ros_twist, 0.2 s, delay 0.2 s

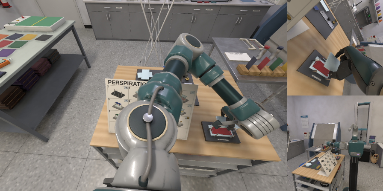R -320 -384 113, -29 -2 -96, 1 -100 2, 34, tips 13 14 124, 16 81 126, 6 45 62, -11 43 56, -22 42 51. Base. Head -86 50. Camera 53 -82 642, 5 -64 -77, -100 -7 0

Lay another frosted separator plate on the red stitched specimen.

twist: {linear: {x: 0.000, y: 0.001, z: -0.002}, angular: {x: 0.00, y: 0.00, z: 0.00}}
gripper: {position: 0.019}
thumb: {thumb_x: 0.000, thumb_y: 0.000, thumb_z: 0.000}
index: {index_x: 0.000, index_y: 0.000, index_z: 0.000}
middle: {middle_x: 0.000, middle_y: 0.000, middle_z: 0.000}
ring: {ring_x: 0.000, ring_y: 0.000, ring_z: 0.000}
little: {little_x: 0.000, little_y: 0.000, little_z: 0.000}
cmd_vel: {linear: {x: 0.000, y: 0.000}, angular: {z: 0.00}}
head: {pan: 0.00, tilt: 0.00}
